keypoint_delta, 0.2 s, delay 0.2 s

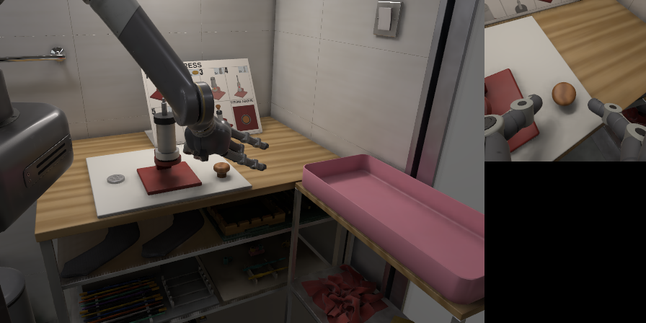R -59 409 965, 15 72 68, 98 -5 -17, 67, tips 0 -46 175, 30 125 157, 0 44 178, -30 123 159. Base. Camera 497, 1 40 92, 100 -2 0

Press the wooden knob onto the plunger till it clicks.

R500505502505498500496499501t500503500i500500500m500495499r500501498 B500500500
